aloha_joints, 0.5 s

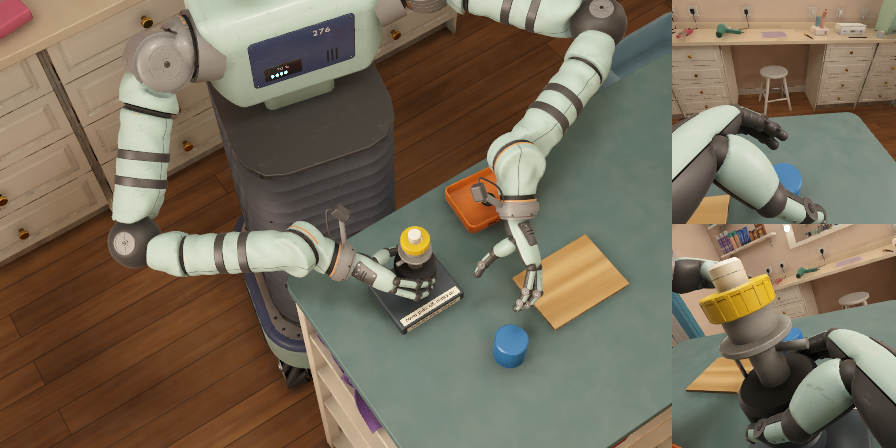R joints 48 38 -52 108 -146 34 -101, 475 59 95, -16 89 -42, 99 17 0, 62, tips 12 3 104, 17 77 105, 3 79 105. L joints 76 68 -70 110 59 -54 134, 592 149 155, 26 -65 -71, -90 -42 6, 70, tips 12 2 104, 18 -80 105, 3 -80 105. Torso joints 241. Camera 1239 -251 1565, -51 12 -85, 34 94 -7
[1.321, 1.191, -1.217, 1.917, 1.025, -0.938, 2.340, 0.87, 0.012, 0.002, 0.104, 0.018, -0.080, 0.105, 0.003, -0.080, 0.105, 0.833, 0.655, -0.902, 1.889, -2.550, 0.590, -1.767, 0.78, 0.012, 0.003, 0.104, 0.017, 0.077, 0.105, 0.003, 0.079, 0.105, 0.241]

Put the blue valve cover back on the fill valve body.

[1.388, 0.983, -1.319, 1.683, 1.086, -1.266, 2.414, 0.87, 0.013, 0.002, 0.104, 0.018, -0.081, 0.105, 0.003, -0.080, 0.105, 0.834, 0.653, -0.903, 1.890, -2.553, 0.594, -1.766, 0.59, 0.017, 0.054, 0.088, 0.017, 0.042, 0.099, 0.004, 0.058, 0.102, 0.241]
